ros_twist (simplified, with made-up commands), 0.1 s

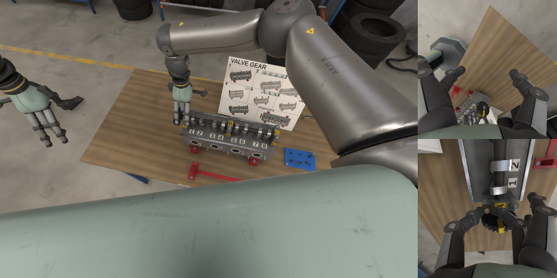R 565 32 200, -1 -1 -100, -94 33 1, 9, tips 0 -15 145, 23 78 145, 0 12 146, -23 81 144. L 490 452 314, 0 1 -100, 99 16 0, 83, tips 0 52 145, 23 -102 130, 0 -49 146, -23 -102 129. Base. Camera 118 -6 780, 44 -6 -90, -13 -99 0

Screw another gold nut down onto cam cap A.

right_twist: {linear: {x: 0.008, y: -0.001, z: -0.002}, angular: {x: -0.04, y: 0.01, z: -0.62}}
right_gripper: {position: 0.007}
right_thumb: {thumb_x: 0.000, thumb_y: -0.015, thumb_z: 0.011}
right_index: {index_x: 0.000, index_y: 0.000, index_z: 0.000}
right_middle: {middle_x: 0.000, middle_y: 0.025, middle_z: 0.018}
right_ring: {ring_x: 0.000, ring_y: 0.000, ring_z: 0.000}
left_twist: {linear: {x: 0.000, y: 0.000, z: 0.000}, angular: {x: 0.00, y: 0.00, z: 0.00}}
left_gripper: {position: 0.084}
left_thumb: {thumb_x: 0.000, thumb_y: 0.000, thumb_z: 0.000}
left_index: {index_x: 0.000, index_y: 0.000, index_z: 0.000}
left_middle: {middle_x: 0.000, middle_y: 0.000, middle_z: 0.000}
left_ring: {ring_x: 0.000, ring_y: 0.000, ring_z: 0.000}
cmd_vel: {linear: {x: 0.000, y: 0.000}, angular: {z: 0.00}}
